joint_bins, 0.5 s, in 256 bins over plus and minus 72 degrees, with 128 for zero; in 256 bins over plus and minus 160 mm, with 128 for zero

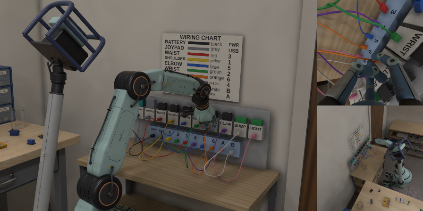R joints 17 6 84 21 48 -24, 602 -112 166, 52 6 -85, 85 -4 52, 19, tips 0 28 103, 11 6 147, -10 6 147. Torso joints 48. Base. Camera -942 -800 652, 83 51 -22, 53 -85 1

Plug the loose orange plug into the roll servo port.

127 130 125 127 129 130 33 128 128 128 128 128 128 128 128 128 128 128 128 128
